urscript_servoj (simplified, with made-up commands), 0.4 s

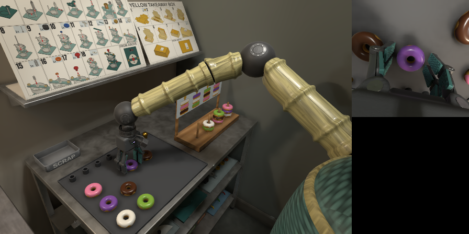R joints 118 -2 56 85 -54 -63 47, 721 222 28, -1 0 -100, -37 93 1, 74. Torso joints 456. Base. Camera 30 417 647, 75 -44 -49, -48 -87 4
servoj([2.0646, -0.0323, 0.9756, 1.4798, -0.9397, -1.0910, 0.8133])
rq_move(87)
set_torso([0.456])
set_base([0.000, 0.000, 0.0000])

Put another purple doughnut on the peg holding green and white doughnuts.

servoj([2.0660, -0.0313, 0.9747, 1.4825, -0.9402, -1.0885, 0.8142])
rq_move(146)
set_base([0.000, 0.000, -0.0004])
